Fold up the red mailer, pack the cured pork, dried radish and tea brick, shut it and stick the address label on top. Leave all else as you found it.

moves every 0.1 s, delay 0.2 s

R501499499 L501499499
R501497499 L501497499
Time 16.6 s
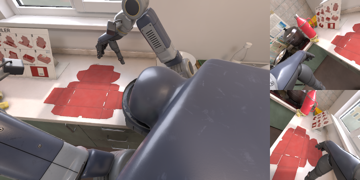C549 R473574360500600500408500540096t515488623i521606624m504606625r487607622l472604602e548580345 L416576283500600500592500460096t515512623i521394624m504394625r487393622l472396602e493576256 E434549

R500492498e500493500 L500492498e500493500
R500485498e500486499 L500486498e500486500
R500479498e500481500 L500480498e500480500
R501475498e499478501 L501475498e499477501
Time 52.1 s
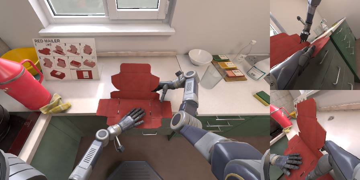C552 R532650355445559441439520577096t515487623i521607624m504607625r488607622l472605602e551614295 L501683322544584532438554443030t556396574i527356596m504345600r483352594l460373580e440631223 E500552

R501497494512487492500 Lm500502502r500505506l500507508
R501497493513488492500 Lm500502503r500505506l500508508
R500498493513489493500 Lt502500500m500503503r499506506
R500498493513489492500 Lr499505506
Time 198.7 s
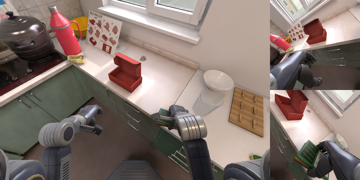C552 R544636309500600499525501597069t515506625i521590625m504591626r488590621l473588609e556631225 L455635309509599508492509401058t515490624i521417625m504416625r487416622l473414609e449628214 E500552

B541552444
B538550447
B535547451
B533543455
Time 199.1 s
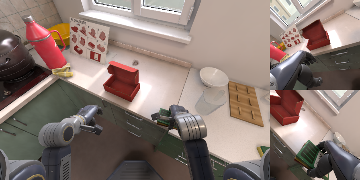C552 R544636309500600499525501597069t515506625i521590625m504591626r488590621l473588609e557631225 L455636309509599508492509401058t515490624i521417625m504416625r487416622l473414609e449628213 E500552

B529538459
B525533465
B521528471
B517523476
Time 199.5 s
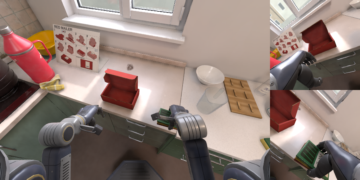C552 R544636309500600499525501597069t515506625i521590625m504591626r488590621l473588609e557631224 L455636308510599508492509401058t515490624i521417625m504416625r487416622l473414609e449628213 E500552

B512516483
B507510490
hold
hold
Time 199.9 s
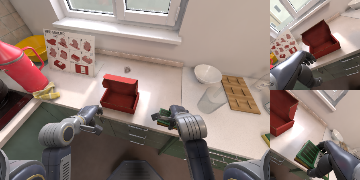C552 R544636309500600499525501597069t515506625i521590625m504591626r488590621l473588609e557631224 L455636308510599508492509401058t515490624i521417625m504416625r487416622l473414609e449628213 E500552

hold
hold
hold
hold
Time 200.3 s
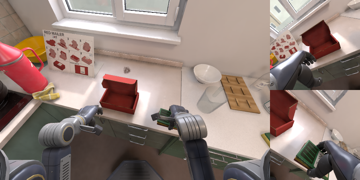C552 R544636309500600499525501597069t515506625i521590625m504591626r488590621l473588609e556631225 L454635309509599508492509401058t515490624i521417625m504416625r487416622l473414609e448628214 E500552

hold
hold
R497499500 L498498501t500498500i500501500m500501500r500501500l500501500
R480501505 L487493515499502501500t500495500i500502500r500503500l500503500
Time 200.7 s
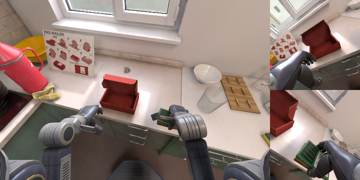C552 R544636309500600499525501597069t515506625i521590625m504591626r488590621l473588609e556631225 L455635309509599508492509401058t515490624i521417625m504416625r487416622l473414609e449628214 E500552

R461503510501500500500 L476487530498503502500t501489500i500505500m500503500r500505500l500505500
R453503513t501529496m499492499r500495500 L470484537498504503500t500498500i500501500m500501500
R452503513501500500500 L469484537498504503500t500492499i500505499m500504499r500505500l500505500
R453503512 L470484536498504502500t499500500i500503500m500504500r500503500
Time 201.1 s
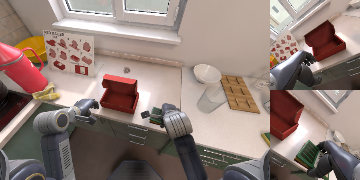C552 R530637313500600500525500597069t515506625i521590625m504591626r488590621l473588609e557633235 L446631320507600505488506401048t515482624i521420625m504418626r487420622l473419609e449634237 E500552

R454503510501500500500 L471483535499504503500t500498500i500505500m500505500r500505500l500504500
R454503510502499500500 L471482534499504503500i500504500m500505500r500503500
R453503511 L471483535499504503500t500499500i500501500m500501500
R453503512501500500500 L471484536499504503500t501489499i500504500m500502500
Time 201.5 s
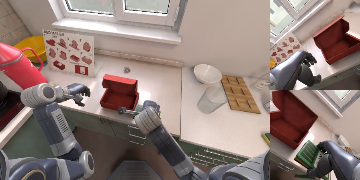C552 R509639318501600502524498597069t516506625i521590625m503590625r487590621l473588609e553634251 L432624335504600502481503402041t515481624i521425625m504424625r487425622l473423609e446631265 E500552

R454503512 L473485533499504503500t500496500i500502500
R454503512501500500500 L483490519t501487498i500508499m500505499
R454503511 L495495505500500501500t499506501i500499500m500501500
R455502511502499501500 L501498498
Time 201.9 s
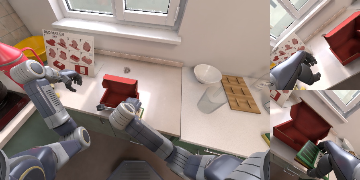C552 R488641324502600503524497597069t516506624i521590625m503590625r487590621l473588609e543630266 L421618348500600500476500403030t516473623i521429625m504426625r487425622l473424609e440623281 E500552

R458502513502499501500
R476502523502500500500
R496502534502500500500
R508502540502500501500
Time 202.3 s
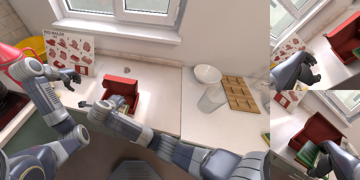C552 R471643332502600506524494597069t516506624i521590625m503590625r487590621l473588609e532623276 L421618349500600500476500403038t514480625i521427625m504426625r487425622l473424609e440623282 E500552

R512502540503500501500m501492499r501495500l499499500
R511502531
R508504521
R505513511500500500500
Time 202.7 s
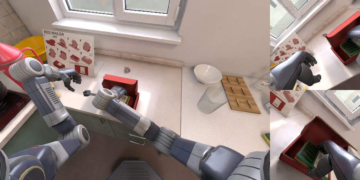C552 R474645348502600508524492597069t516506624i521590625m504590625r488590621l472587609e532621280 L421618348500600500476500403038t514480625i521427625m504426625r487425622l473424609e440623281 E500552

R502522504499500500500
R502526500498500501500
R502525499496500502500
R501522499496500501500
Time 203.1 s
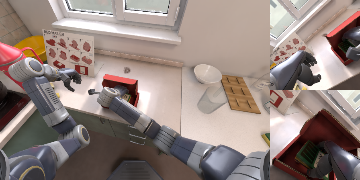C552 R475654351502600506524494597069t516506624i521590625m504590625r488590621l472587609e533622280 L421618348500600500476500403038t514480625i521427625m504426625r487425622l473424609e440623281 E500552

R501518499496500501500t499529497l501500500
R501510499
R501502499 L501499499
hold
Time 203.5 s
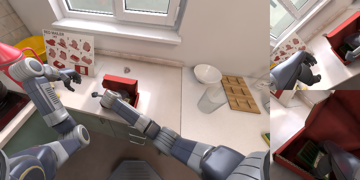C552 R475662351500600500524500597069t515506625i521590625m504590625r488590621l473588609e533622279 L421618348500600500476500403038t514480625i521427625m504426625r487425622l473424609e440623281 E500552

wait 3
R501498499 L502499499
R502498499
R502498499
hold
hold
